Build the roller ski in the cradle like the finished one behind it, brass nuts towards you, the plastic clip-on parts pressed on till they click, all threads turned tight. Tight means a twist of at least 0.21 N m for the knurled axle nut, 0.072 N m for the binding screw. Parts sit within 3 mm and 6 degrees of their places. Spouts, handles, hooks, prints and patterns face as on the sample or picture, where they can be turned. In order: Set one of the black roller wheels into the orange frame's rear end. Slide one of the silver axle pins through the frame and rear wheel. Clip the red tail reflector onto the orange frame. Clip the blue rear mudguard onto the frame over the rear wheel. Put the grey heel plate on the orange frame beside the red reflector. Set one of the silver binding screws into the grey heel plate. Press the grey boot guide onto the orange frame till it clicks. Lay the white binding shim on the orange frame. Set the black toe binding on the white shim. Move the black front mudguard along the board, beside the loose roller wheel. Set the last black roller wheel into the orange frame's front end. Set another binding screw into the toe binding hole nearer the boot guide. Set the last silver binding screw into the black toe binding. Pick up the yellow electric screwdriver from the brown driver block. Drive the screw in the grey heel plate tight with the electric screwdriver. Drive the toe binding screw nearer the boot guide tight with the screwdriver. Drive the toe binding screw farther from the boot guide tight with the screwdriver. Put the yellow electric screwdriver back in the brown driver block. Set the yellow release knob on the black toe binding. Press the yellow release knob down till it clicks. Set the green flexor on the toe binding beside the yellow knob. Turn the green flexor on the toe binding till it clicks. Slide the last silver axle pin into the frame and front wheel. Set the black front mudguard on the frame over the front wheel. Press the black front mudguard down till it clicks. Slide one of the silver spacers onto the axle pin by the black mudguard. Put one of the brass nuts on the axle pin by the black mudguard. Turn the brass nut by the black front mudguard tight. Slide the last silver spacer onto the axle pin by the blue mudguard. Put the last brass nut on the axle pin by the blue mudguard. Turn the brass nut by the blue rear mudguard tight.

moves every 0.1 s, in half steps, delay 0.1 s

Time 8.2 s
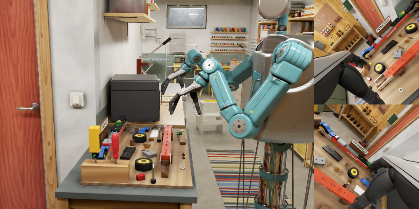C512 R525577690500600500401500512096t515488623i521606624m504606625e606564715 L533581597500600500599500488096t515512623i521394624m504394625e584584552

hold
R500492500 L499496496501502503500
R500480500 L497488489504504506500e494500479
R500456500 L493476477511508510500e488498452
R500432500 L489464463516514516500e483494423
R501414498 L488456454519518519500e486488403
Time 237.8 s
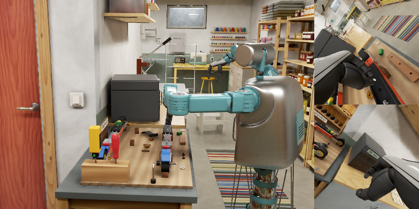C512 R592568784483598506407482531021t515522625i515572626m506544574e685560788 L518619694489599501495501400002t515461625i524445625m507445626e525573598

L497500501
L497502501
L499504504
L498506506
L496506505
L497506503
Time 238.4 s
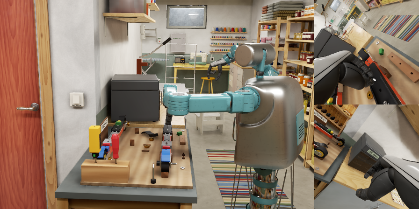C512 R592568784483598506407482531021t515522625i515572626m506544574e685560788 L518620695489599501495501400002t515461625i524445625m507445626e525573599

L497504503
hold
L500502500
L501504498
L501504498
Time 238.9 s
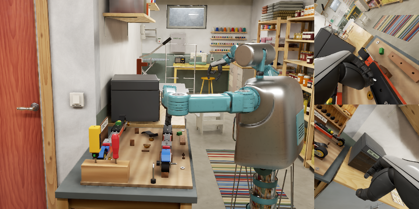C512 R592568784483598506407482531021t515522625i515572626m506544574e685560788 L517621696489599501495501400002t515461625i524445625m507445626e525573600

L501504498
hold
hold
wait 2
L500502500
L500506500
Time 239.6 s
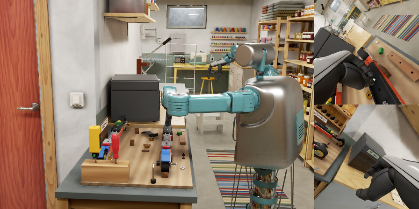C512 R592568784483598506407482531021t515522625i515572626m506544574e685560788 L517621695489599501495501400002t515461625i524445625m507445626e525574599

L500510500
L500510500
L500508500
L500506500
L500504500
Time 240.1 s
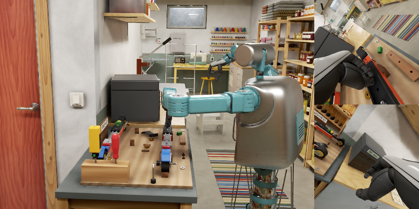C512 R592568784483598506407482531021t515522625i515572626m506544574e685560788 L517624695489599501495500400002t515461625i524445625m507445626e525575599

hold
hold
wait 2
Lt500498499i500501500
Lt500499500i500501500m500501500
Lt500501500i500499500m500499500
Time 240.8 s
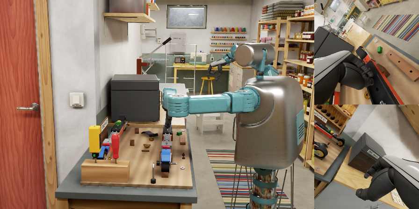C512 R592568784483598506407482531021t515522625i515572626m506544574e685560788 L517624695489599501495501400002t515461625i524445625m507445626e525575599

Lt500502500i500498500m500498500
Lt500503500i500497500m500497500
Lt500503500i500496500m500496500
Lt500507500i500493500m500493500
hold
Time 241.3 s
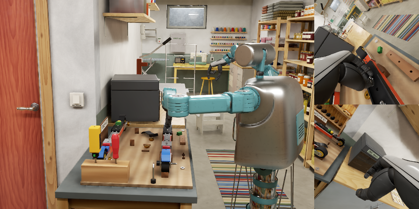C512 R592568784483598506407482531021t515522625i515572626m506544574e685560788 L517624695489599501495501400008t515464625i524442626m507442626e525575599

Li500496500
hold
hold
Lm500501500
hold
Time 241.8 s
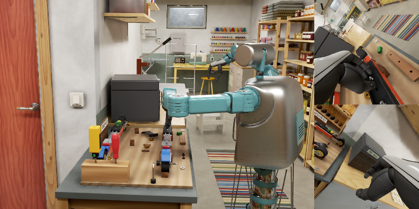C512 R592568784483598506407482531021t515522625i515572626m506544574e685560788 L517624695489599501495501400019t515470625i524437625m507437626e525575599

hold
L500492500
L500482500
L497468495502496501500
L494462485504490499500t500501500i500498500m500498500
L487466470511482499500t500507500i500493500m500492500
L478474457515474499500t500513500i500487500m500487500
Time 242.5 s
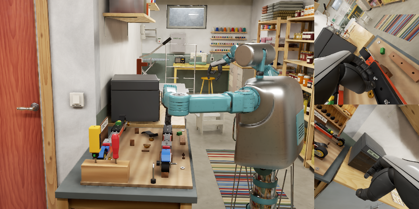C512 R592568784483598506407482531021t515522625i515572626m506544574e685560788 L517618694489599502498502400019t515470625i524436625m507437626e525573597

L474484450515468499500t500517500i500483500m500483500
L473486447515466499500t500515500i500486500m500486500e527496431
L472488444517466499500i500491500
L472488444518466497500
L472488444518466497500
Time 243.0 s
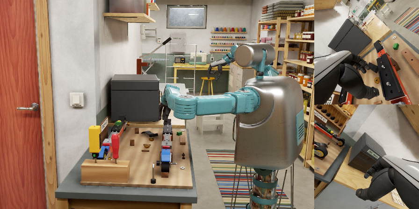C512 R592568784483598506407482531021t515522625i515572626m506544574e685561788 L510613682487598513526516405056t515489625i524418626m507417626e531573580

L474488445517464499500
L474488445517464499500
L474488445517466499500
L472488444517466499500
L473490447517466499500
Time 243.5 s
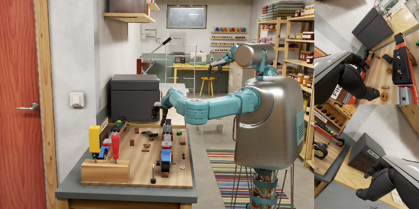C512 R592568784483598506407482531021t515522625i515572626m506544574e685561788 L503610668483595524554530422059t515490625i524416626m507416626e541574566

L473488447518466497500
L473488447518466497500
L472488444517464499500
L474488445517464499500
L474490445517464499500
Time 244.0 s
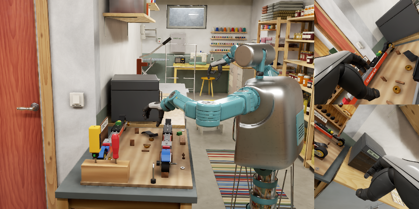C512 R592568784483598506407482531021t515522625i515572626m506544574e685561788 L495606654475591533576540448059t515490625i524416626m507416626e551573556

L473490447518466497500
L473488447518466497500
L474488445515464499500
L475488448515464499500
L476490452517468499500
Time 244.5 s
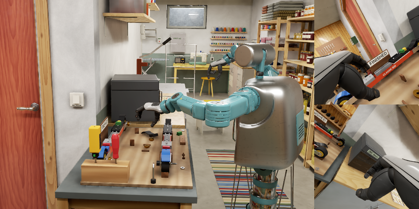C512 R592568784483598506407482531021t515522625i515572626m506544574e685561788 L488603639465586537588544481059t515490625i524416626m507416626e559572551

L485494468511480499500
L494498487
hold
hold
hold
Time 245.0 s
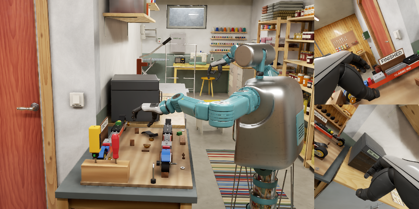C512 R592568784483598506407482531021t515522625i515572626m506544574e685561788 L484602632459583538590544499059t515490625i524416626m507416626e561572549

L490496478508486501500
L480490458515472501500
L475488448517466499500e508508494
L473488447519464500500
L473488447519464500500
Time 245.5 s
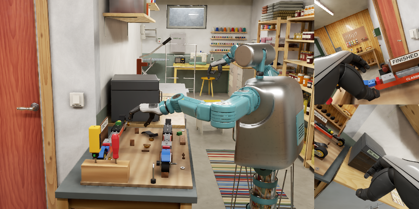C512 R592568784483598506407482531021t515522625i515572626m506544574e685561788 L480599624452579538588543520059t515490625i524416626m507416626e563572549

L475490448517466499500
L475488448516466501500
L473488447518464502500
L473488449519464500500
L473488449517466499500
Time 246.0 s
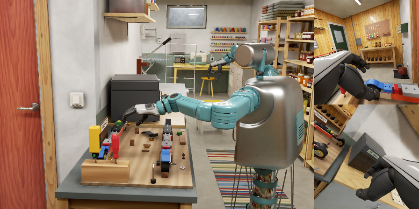C512 R592568784483598506407482531021t515522625i515572626m506544574e685561788 L473596610440573533576537554059t515490625i524416626m507416626e564573548

L473488449517466499500
L474488450518466502500
L474488450518466502500
L473488449517466499500
L473488449517464499500
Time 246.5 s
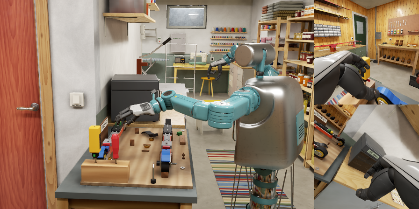C512 R592568784483598506407482531021t515522625i515572626m506544574e685561788 L465593596431568525555526580059t515490625i524416626m507416626e561573550

L474488450517464499500
L474488450517466499500
L473488449519466500500
L472488451518466502500
L474488451516466501500
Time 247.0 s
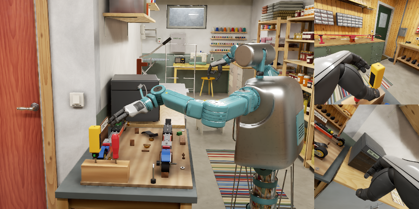C512 R592568784483598506407482531021t515522625i515572626m506544574e685561788 L458589582426565514527510596059t515490625i524416626m507416626e556572553

L476500456515470501500
L478512463513474500500
L480528477508484501500
L482536490
L486530498500498500500
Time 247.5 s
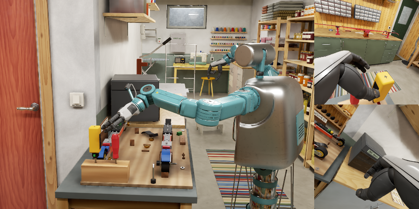C512 R592568784483598506407482531021t515522625i515572626m506544574e685561788 L452592573423564505506499600059t515490625i524416626m507416626e551572557

L489518501
L493508502
hold
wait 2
L496502501
L489506501
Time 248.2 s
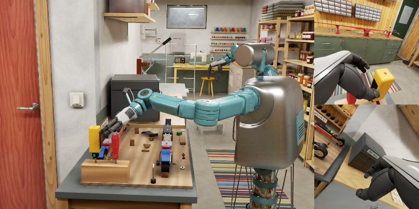C512 R592568784483598506407482531021t515522625i515572626m506544574e685561788 L450596573423564504505500600059t515490625i524416626m507416626e549572558

L482512503
L475518505499502497500
L473520506
L474520502
L476518503
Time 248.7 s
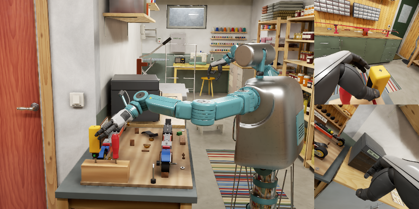C512 R592568784483598506407482531021t515522625i515572626m506544574e685561788 L445599573424565504506500600059t515490625i524416626m507416626e546573561

L479518501
L485514501
L490508499
hold
hold
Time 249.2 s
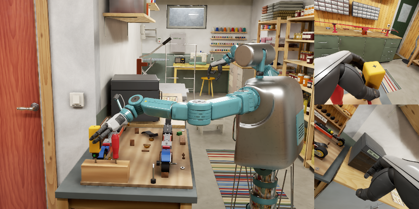C512 R592568784483598506407482531021t515522625i515572626m506544574e685561788 L440603574424565504506500600059t515490625i524416626m507416626e543574564

hold
Lt500496500i500505500m500506500
hold
Lt500495500m500506500
Lt500496500i500505500m500506500
Lt500496500i500505500m500506500
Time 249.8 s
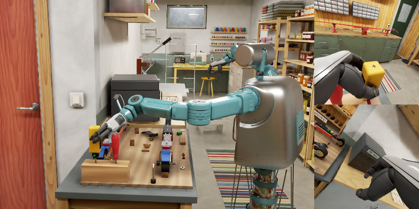C512 R592568784483598506407482531021t515522625i515572626m506544574e685561788 L440603574424565504506500600051t515487625i524421626m507422626e543574565

Lt500496500i500506500m500506500
Lt500496500i500506500m500507500
Lt500495500i500506500m500507500
Lt500500499i500506500m500501499
Lt500498500i500501500m499503499
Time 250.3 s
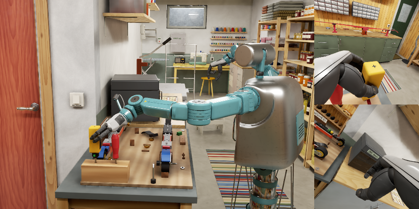C512 R592568784483598506407482531021t515522625i515572626m506544574e685561788 L440603573424565504506500600040t515483625i524428626m507429627e543574565

Lt501491499i499503499m499506498
Lt501482497i499506498m499509497
Lt502478495i499509497m500511496
hold
Li499509498m500512496
L500500500
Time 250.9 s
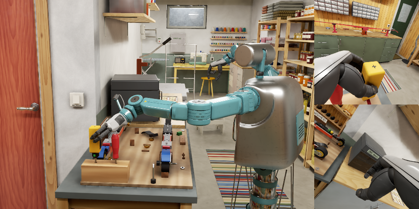C512 R592568784483598506407482531021t515522625i515572626m506544574e685561788 L440603574424565504506500600037t515482624i524430625m507430626e543574565

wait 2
L500490500
L500478500
L500456500
L502440501
L502430501e495482503
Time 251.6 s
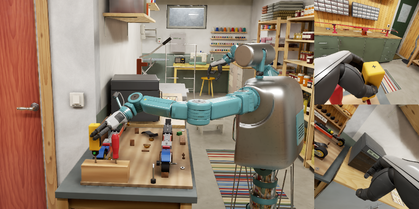C512 R592568784483598506407482531021t515522625i515572626m506544574e685561788 L440599574424565504506500600037t515482624i524430625m507430626e542573565

L502430501e494482506
L500430500e494482506
L500432500
L503430503500502500500
L511432506500508500500
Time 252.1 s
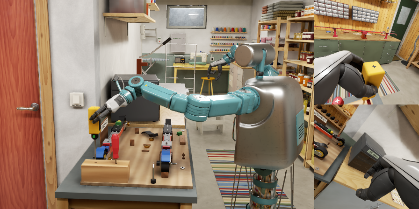C512 R592568784483598506407482531021t515522625i515572626m506544574e685561788 L440581574424565505506500600037t515482624i524430625m507430626e541569566

L523450512500518500500
L536472520500528500500
L544486527499536502500
L548494528499540502500
L549498529502540501500
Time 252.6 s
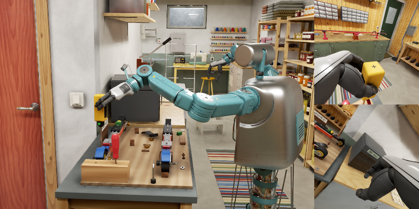C512 R592568784483598506407482531021t515522625i515572626m506544574e685561788 L446571578426565519525500597037t515482624i524430625m507430626e546569561

L549498531503540499500
L547498530501540498500
L547498530500542500500
L547498530500542500500
L547496530500540500500
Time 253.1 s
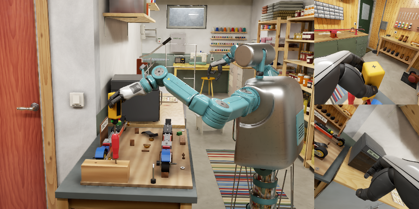C512 R592568784483598506407482531021t515522625i515572626m506544574e685561788 L459571587438565544558500581037t515482624i524430625m507430626e559572551

L547496530502540501500e531514483
L545498530503540499500e528518486
L545498530501540498500
L545498530500540500500
L544498531500540500500
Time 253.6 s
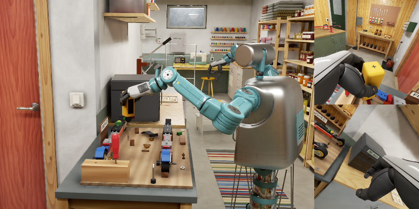C512 R592568784483598506407482531021t515522625i515572626m506544574e685561788 L472570596458565563583499555037t515482624i524430625m507430626e568576546

L544496531500540500500
L544496531500540500500
L544496531500540500500
L544498533501540498500
L544498533501540498500
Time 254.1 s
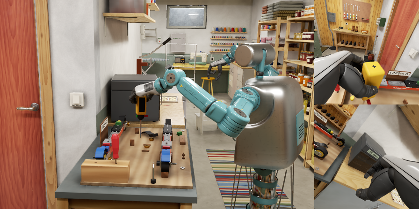C512 R592568784483598506407482531021t515522625i515572626m506544574e685561788 L485570605483565574598500522037t515482624i524430625m507430626e572577545

L544498533501540498500
L544498533500542500500
L544498533502542501500e489506507
L544498533502540501500e485506506
L545498536500540500500
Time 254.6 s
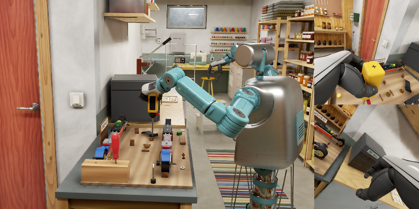C512 R592568784483598506407482531021t515522625i515572626m506544574e685561788 L498570614512565575599500485037t515482624i524430625m507430626e571578545

L545498536499540497500
L541500535501538498500
L539508530500534500500
L529526522500524500500
L517540514500514500500
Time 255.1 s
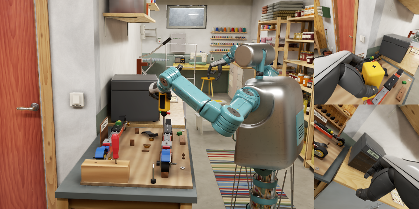C512 R592568784483598506407482531021t515522625i515572626m506544574e685561788 L510571623537565567588499452037t515482624i524430625m507430626e567578547

L507536504501506498500
L502526501
L500512500500500500500
hold
hold
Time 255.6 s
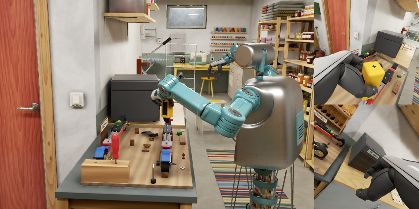C512 R592568784483598506407482531021t515522625i515572626m506544574e685561788 L512578624541565564584499446037t515482624i524430625m507430626e569578546

L500500500
L501502498
L501508498
L501510498
L501510498
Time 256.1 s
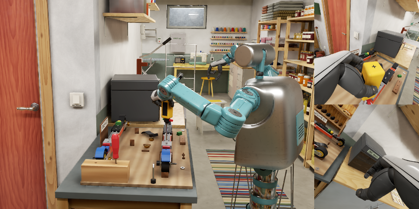C512 R592568784483598506407482531021t515522625i515572626m506544574e685561788 L513579624541565564584499446037t515482624i524430625m507430626e569579546

L501510498
hold
L500502500
hold
L500500500
hold
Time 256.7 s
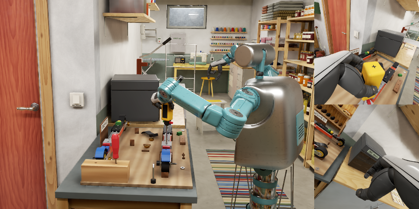C512 R592568784483598506407482531021t515522625i515572626m506544574e685561788 L513582624541565564584499446037t515482624i524430625m507430626e570579545

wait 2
L500502500
L500506500
L500508500
L501510498
hold
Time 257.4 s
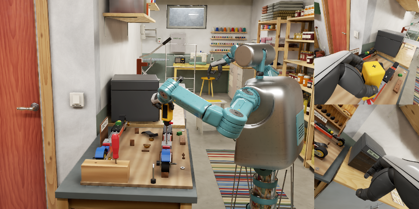C512 R592568784483598506407482531021t515522625i515572626m506544574e685561788 L513582624541565564584500446037t516482624i524430625m507430626e570579545

hold
hold
Lt500479496m499511497
hold
hold
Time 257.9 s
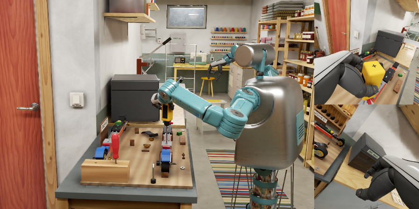C512 R592568784483598506407482531021t515522625i515572626m506544574e685561788 L513582624541564565585500447037t516482624i524430625m507431626e571579545

hold
hold
hold
hold
hold
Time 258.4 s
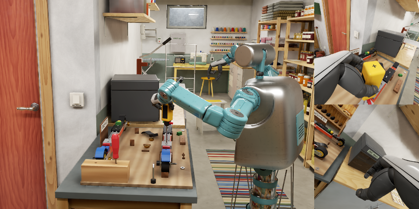C512 R592568784483598506407482531021t515522625i515572626m506544574e685561788 L513582624541564565585500447037t516482624i524430625m507431626e571579545

hold
hold
Lt499479496
hold
L500508500
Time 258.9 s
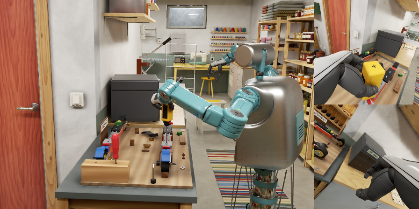C512 R592568784483598506407482531021t515522625i515572626m506544574e685561788 L513583624541564565585500447037t516482624i524430625m507431626e571579545

hold
hold
hold
hold
hold
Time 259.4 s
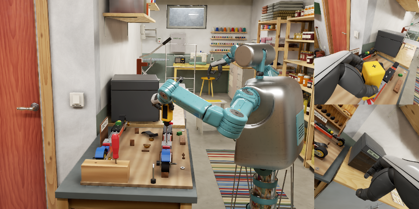C512 R592568784483598506407482531021t515522625i515572626m506544574e685561788 L513583624541564565585500447037t516482624i524430625m507430626e571579545

hold
hold
L501508503
hold
L500508500
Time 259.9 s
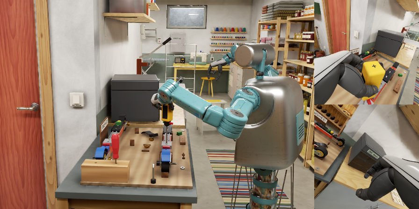C512 R592568784483598506407482531021t515522625i515572626m506544574e685561788 L513583624541564565585500447037t516482624i524430625m507431626e571579545

hold
hold
hold
hold
Lt498479496
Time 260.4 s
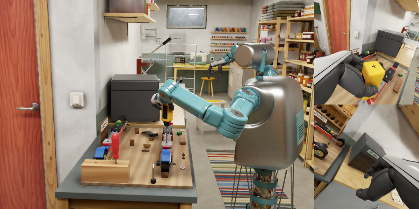C512 R592568784483598506407482531021t515522625i515572626m506544574e685561788 L513583624541564565585500447037t516482624i524430625m507430626e571579545

hold
hold
hold
hold
hold
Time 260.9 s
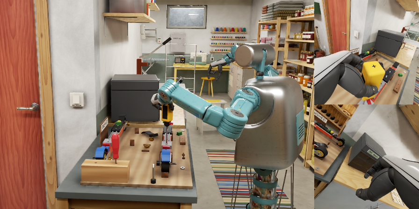C512 R592568784483598506407482531021t515522625i515572626m506544574e685561788 L513583624541564565585500447037t515482625i524430625m507430626e571579545

L500508500
hold
hold
hold
hold
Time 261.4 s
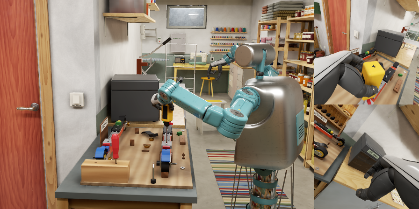C512 R592568784483598506407482531021t515522625i515572626m506544574e685561788 L513583624541564565585500447037t515482625i524430625m507430626e571579545

hold
hold
L499508502
hold
hold
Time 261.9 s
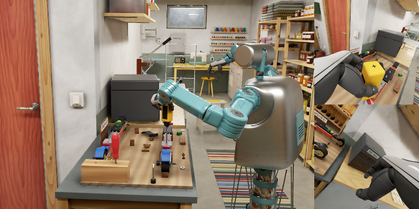C512 R592568784483598506407482531021t515522625i515572626m506544574e685561788 L512583624541564565585500447037t515482625i524430625m507430626e571579545

L502508501
hold
hold
hold
hold
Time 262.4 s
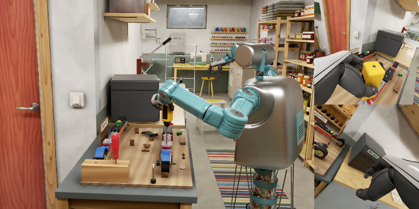C512 R592568784483598506407482531021t515522625i515572626m506544574e685561788 L513583624541564565585500447037t515482625i524430625m507430626e571579545

hold
hold
hold
hold
hold
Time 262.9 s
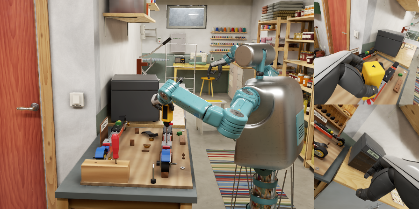C512 R592568784483598506407482531021t515522625i515572626m506544574e685561788 L513583624541564565585500447037t515482625i524430625m507430626e571579545

hold
hold
hold
L500508500
hold
